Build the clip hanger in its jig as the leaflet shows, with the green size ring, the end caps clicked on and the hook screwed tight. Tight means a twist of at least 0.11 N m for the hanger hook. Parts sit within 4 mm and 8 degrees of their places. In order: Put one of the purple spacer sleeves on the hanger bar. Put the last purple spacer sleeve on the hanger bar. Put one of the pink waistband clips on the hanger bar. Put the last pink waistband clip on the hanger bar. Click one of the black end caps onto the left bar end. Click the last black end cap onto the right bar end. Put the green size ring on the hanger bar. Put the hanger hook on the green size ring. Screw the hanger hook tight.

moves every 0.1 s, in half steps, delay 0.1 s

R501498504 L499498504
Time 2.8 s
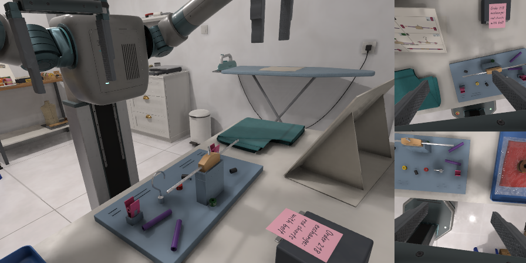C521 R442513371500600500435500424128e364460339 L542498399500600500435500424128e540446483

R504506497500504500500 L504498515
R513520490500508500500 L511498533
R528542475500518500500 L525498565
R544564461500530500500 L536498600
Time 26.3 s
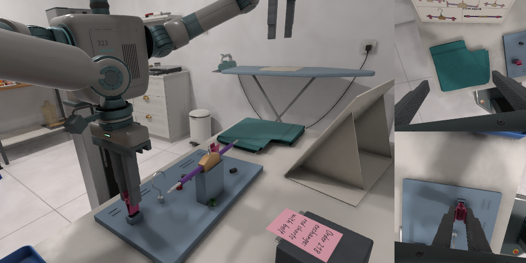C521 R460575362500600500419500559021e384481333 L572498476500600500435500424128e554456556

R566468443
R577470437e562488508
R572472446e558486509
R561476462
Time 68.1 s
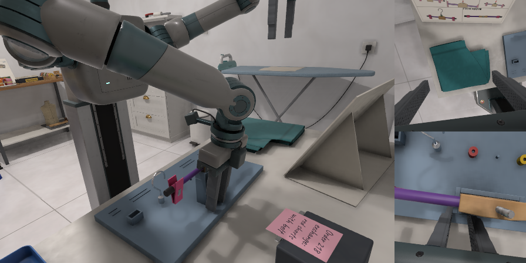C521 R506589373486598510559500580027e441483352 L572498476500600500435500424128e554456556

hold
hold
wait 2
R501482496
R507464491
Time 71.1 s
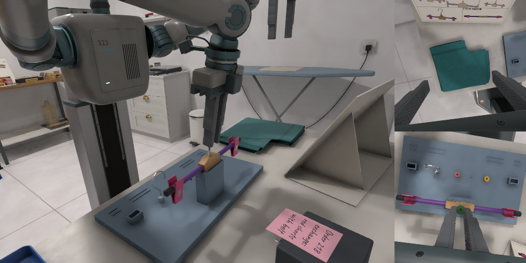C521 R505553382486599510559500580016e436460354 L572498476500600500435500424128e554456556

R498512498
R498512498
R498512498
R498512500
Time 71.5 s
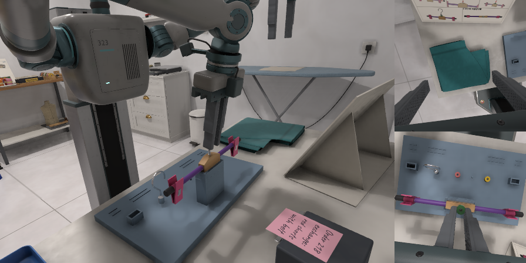C521 R505554382485598510559500580016e436461354 L572498476500600500435500424128e554456556

R496512501
R496514501
R496514499
R498514498
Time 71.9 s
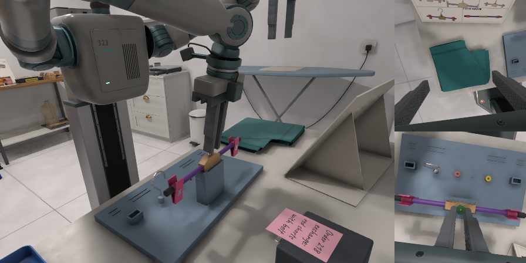C521 R505557382485598510559500580016e437463354 L572498476500600500435500424128e554456556

R498512500
R498512500
hold
hold
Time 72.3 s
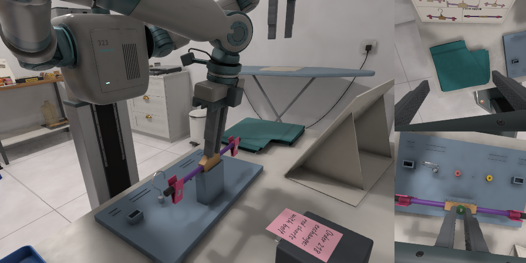C521 R505559382485598510559501580016e437464354 L572498476500600500435500424128e554456556

hold
hold
R496498501502500500511
hold
hold
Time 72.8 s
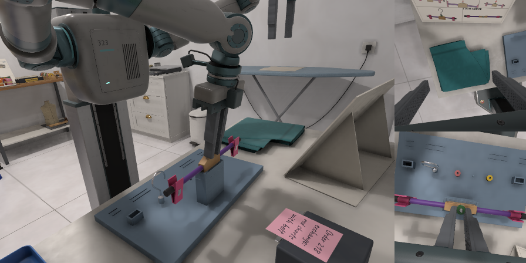C521 R505560382485598510559500580024e437464354 L572498476500600500435500424128e554456556

hold
R500492498
R502480498
R497468496498496498500
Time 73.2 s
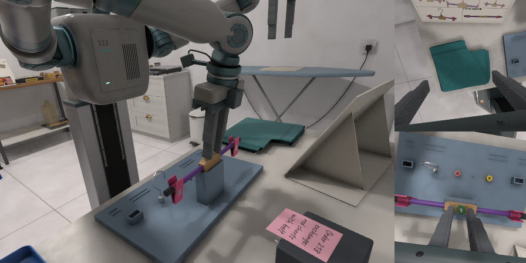C521 R505559382485598511560500580027e437465353 L572498476500600500435500424128e554456556

R491464493498486498500
R478456487497472496500
R467444481497454494500
R452432477499434492500e451462486
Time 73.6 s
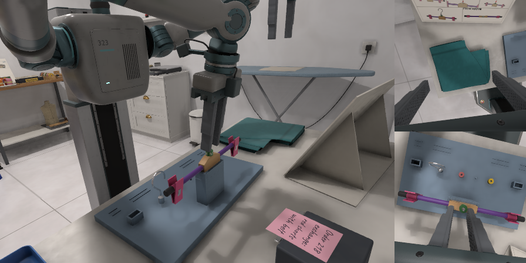C521 R504553380486599508551500586027e435462353 L572498476500600500435500424128e554456556

R437428476498414490500
R424442482498402490500
R414470491498396488500
R405506503500396490500
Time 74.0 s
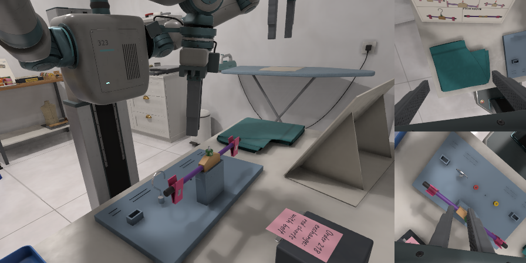C521 R493542377490599501503500600027e424455350 L572498476500600500435500424128e554456556

R401538512504396489500
R407564515505402491500e424550455
R423580512507412493500e439558461
R448590504505428495500e463564469
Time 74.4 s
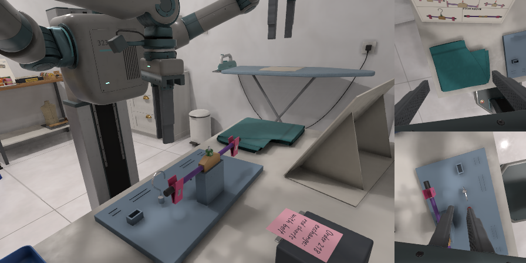C521 R478549378497600498445500584027e408460342 L572498476500600500435500424128e554456556

R469596497506444497500e482566477
R485598494504462497500
R493594495502478498500
R496586499502490500500
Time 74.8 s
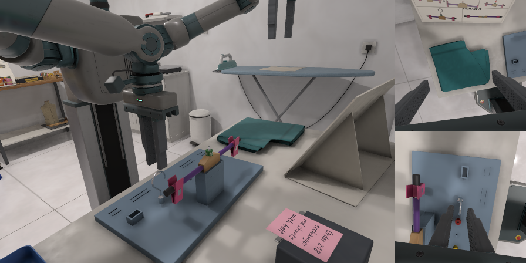C521 R473566378500600500422500562027e403470337 L572498476500600500435500424128e554456556

R496580499
R498566500
R498548500500500498500
R498528500e508514501
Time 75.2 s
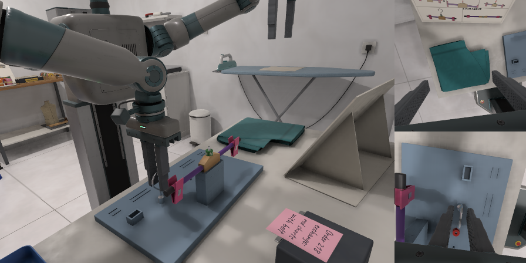C521 R472579378499600501420499560027e405479336 L572498476500600500435500424128e554456556

hold
hold
hold
hold
hold
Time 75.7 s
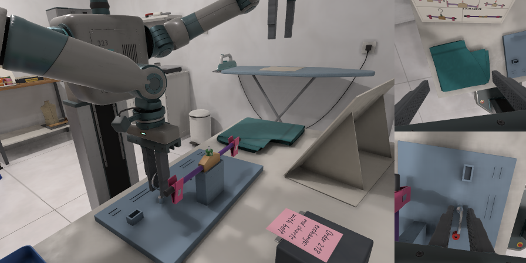C521 R472582378500600500420500560027e406481336 L572498476500600500435500424128e554456556

R500508500
R500520500
R500530502500498500500
R498534500
R498530500
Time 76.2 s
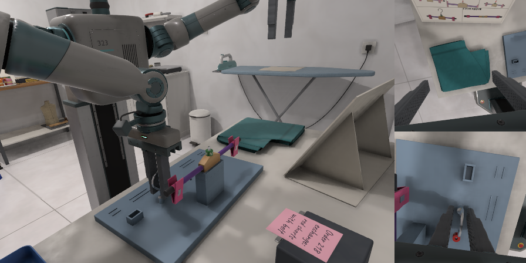C521 R473584378500600500420500560027e407483336 L572498476500600500435500424128e554456556

R498522500
hold
hold
hold
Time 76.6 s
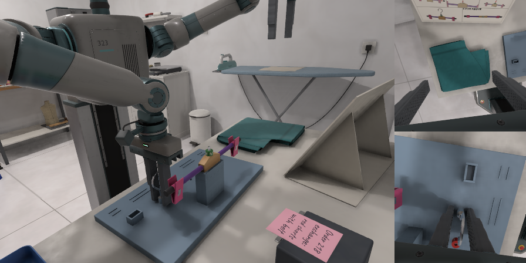C521 R473589378500600500419500559027e408485336 L572498476500600500435500424128e554456556

R498498500500500500473
hold
hold
hold
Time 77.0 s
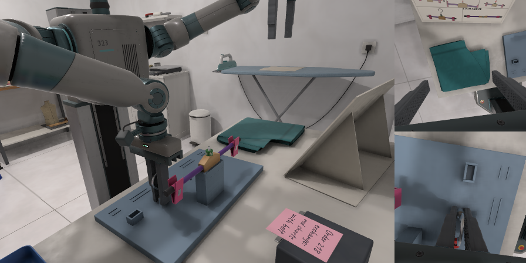C521 R473589378500600500419500559014e408486336 L572498476500600500435500424128e554456556

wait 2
R498484500
R498466500
R504440497
R512416496e495448505
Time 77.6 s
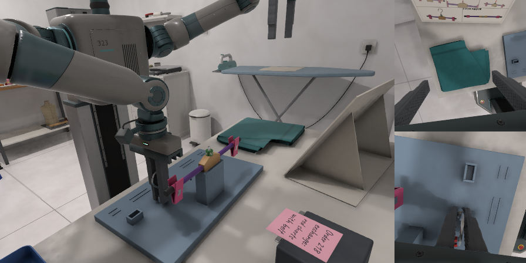C521 R473587378500600500419499559014e407484336 L572498476500600500435500424128e554456556

R523388494e500434510
R536368494500496500500e506428515
R551362500500488500500e522428523
R566366508500480500500e537430529
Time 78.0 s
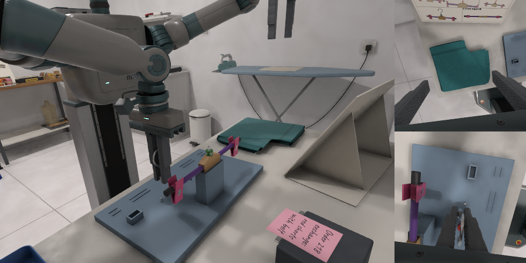C521 R476570377500600500419500559014e406474337 L572498476500600500435500424128e554456556

R579378516500472500500
R587396523500468500500
R585428525500464500500
R576462522500462500500
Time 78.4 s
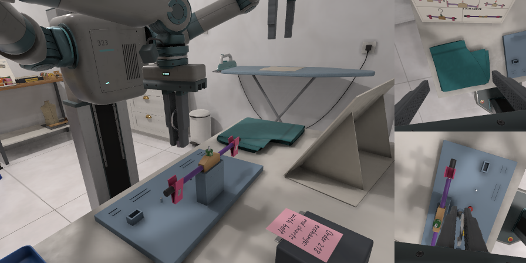C521 R489549378500600500412500547014e414463342 L572498476500600500435500424128e554456556

R562500519500462500500
R547526515500466498500
R532534511500474498500
R519532507500482498500
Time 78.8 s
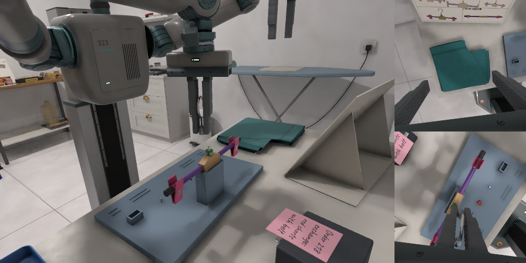C521 R501546382499600500403499526014e425464347 L572498476500600500435500424128e554456556

R509526503
R502522502
R500514500
hold
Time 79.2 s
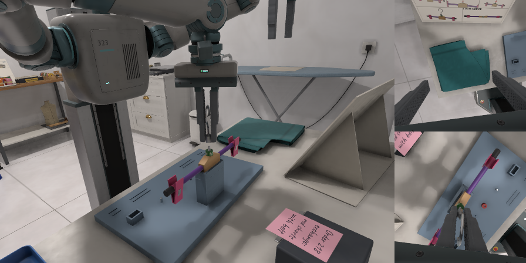C521 R504551383499600500402499518014e428468347 L572498476500600500435500424128e554456556

hold
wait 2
R496500499
R496504499498498500500
R496508499
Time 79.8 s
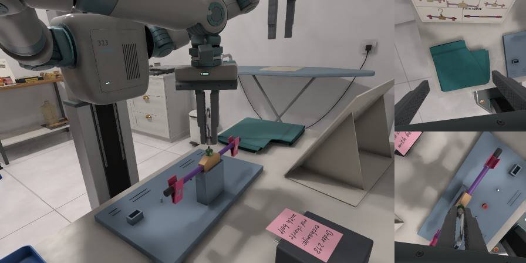C521 R504553383500600500402500518014e429468347 L572498476500600500435500424128e554456556

R496510499
R496512501
R496512501
R496510501
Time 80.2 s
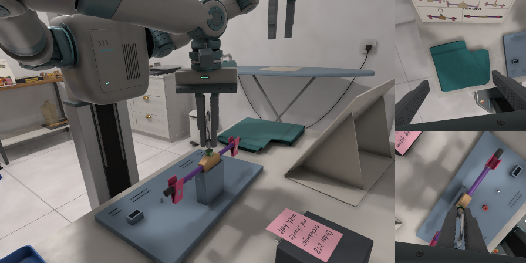C521 R504554382499600499402499518014e429469347 L572498476500600500435500424128e554456556

hold
R498502498
hold
hold
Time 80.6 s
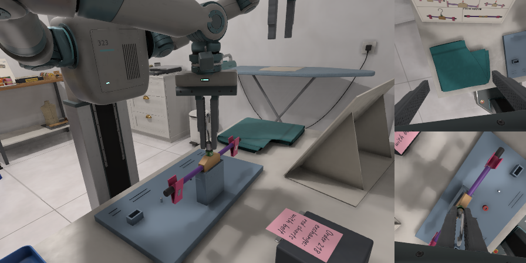C521 R504556383499600500402499518014e429470347 L572498476500600500435500424128e554456556

hold
R498500498500546498500e503492504
R496500499500592498500
R496500499500624498500e503480508
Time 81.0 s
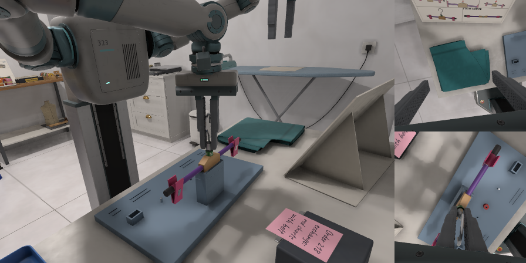C521 R504556383499600500405500530014e429469347 L572498476500600500435500424128e554456556

R496500499500634498500
R498500498500638500500e506476511
R498500498500638500500
R498500498500638500500
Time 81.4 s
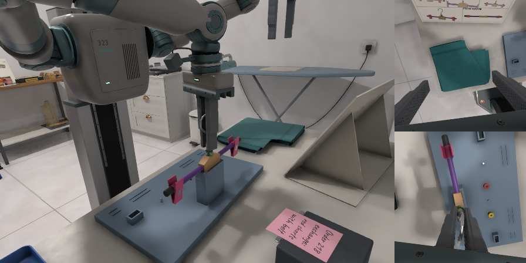C521 R504556383499600500454500589014e429466348 L572498476500600500435500424128e554456556

R498500498500638498500
R496500499500638498500e506474513
R498502498500638498500
R498502498500638500500
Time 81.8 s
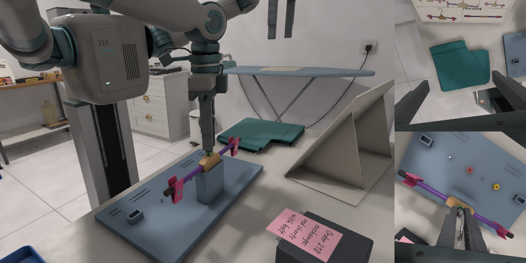C521 R504556383500600501534499594014e430461350 L572498476500600500435500424128e554456556

R498502498500638500500e511470518
R498502498500638500500
R498502498500638500500
R498502498500638500500
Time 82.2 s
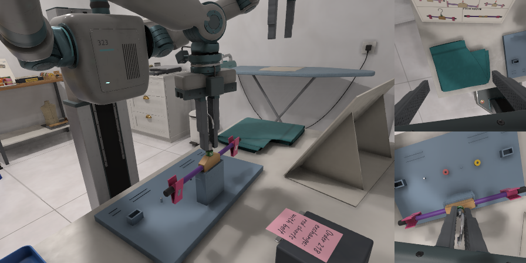C521 R504556383500600500592499540014e430455353 L572498476500600500435500424128e554456556

R498502498500638500500e515464528
R498502498500638500500
R498502498500630500500
R498502498498592500500
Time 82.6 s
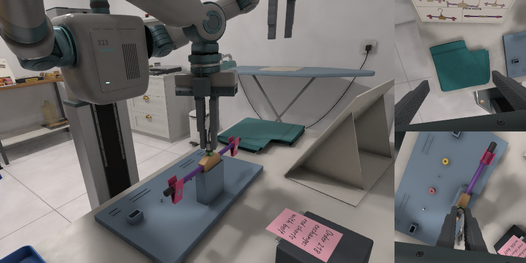C521 R504556383500600500592500460014e432449357 L572498476500600500435500424128e554456556

R498502498498550500500
hold
hold
hold
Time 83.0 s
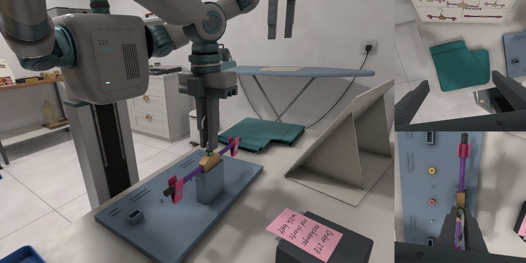C521 R504556383500600500575500434014e433445360 L572498476500600500435500424128e554456555

hold
hold
R498498500500500500500
hold
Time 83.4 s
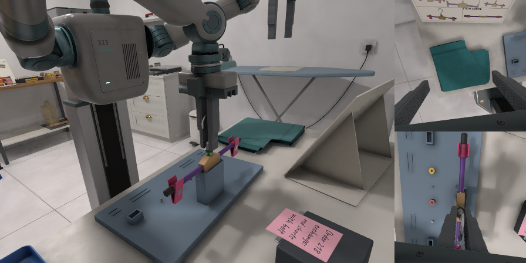C521 R504556383500600500575500434014e433445360 L572498476500600500435500424128e554456556

hold
hold
R498498500500500500540
R498498500500500500540
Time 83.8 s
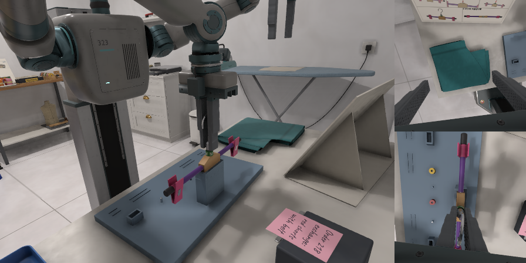C521 R504556383500600500575500433014e433445360 L572498476500600500435500424128e554456556

R498498500500500500540
R496500501500500498512
R496500499500490498500
R496500499500452498500
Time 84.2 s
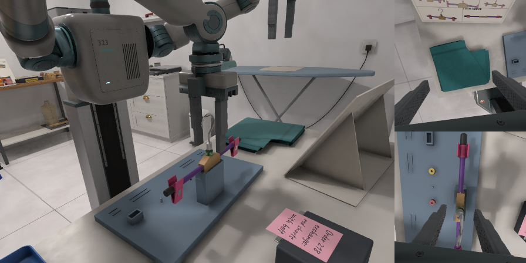C521 R504556383500600500575500433056e434445360 L572498476500600500435500424128e554456556

R496500499500410500500
R496500501500380500500
R498498498500368500500
R498498498500364500500
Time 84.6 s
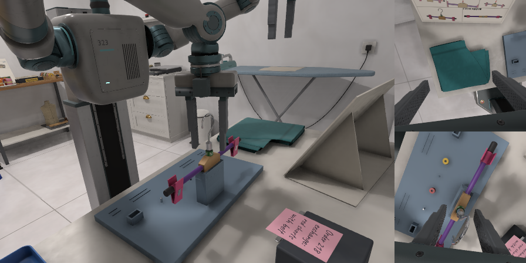C521 R504556383500600500598500479056e432449357 L572498476500600500435500424128e554456556

R498498500500364500500e497536480
R496498501500364498500
R496498501500364498500
R496498501500364498500
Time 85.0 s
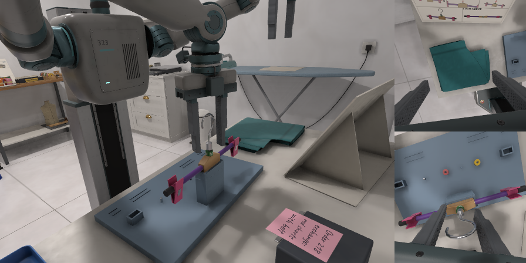C521 R504556383500600500588500548056e431455353 L572498476500600500435500424128e554456556

R498498498500364500500e500534486
R498500498500364500500
R498498498500364500500
R496500501500364500500e500530490
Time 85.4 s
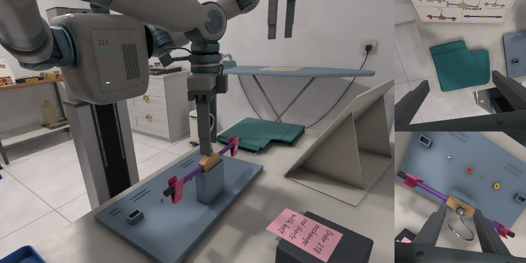C521 R504556382500600500516500599056e430461350 L572498476500600500435500424128e554456556

R498498500500364500500
R498498500500362500500
R498498498500362500500e501526492
R498498498500364500500
